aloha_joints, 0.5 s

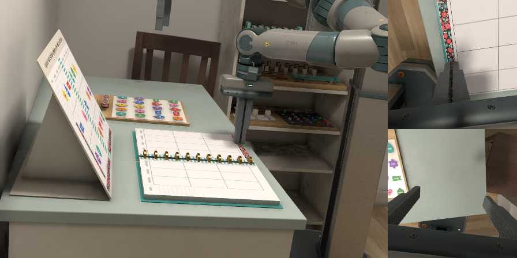R joints 100 16 -87 87 -81 96 -108, 624 -17 232, 0 0 -100, 0 -100 0, 128. L joints 112 106 -124 131 77 -84 -48, 302 534 26, 0 0 -100, 97 25 0, 3. Torso joints 684. Base. Camera 300 2033 478, 8 -96 -28, -99 -12 11
[1.949, 1.857, -2.165, 2.293, 1.335, -1.467, -0.835, 0.03, 1.739, 0.277, -1.520, 1.513, -1.415, 1.676, -1.892, 1.00, 0.684, 0.000, 0.000, 0.000]

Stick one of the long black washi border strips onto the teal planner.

[1.927, 1.796, -2.180, 2.342, 1.330, -1.438, -0.729, 0.05, 1.739, 0.277, -1.520, 1.513, -1.415, 1.676, -1.892, 1.00, 0.684, 0.000, 0.000, 0.000]
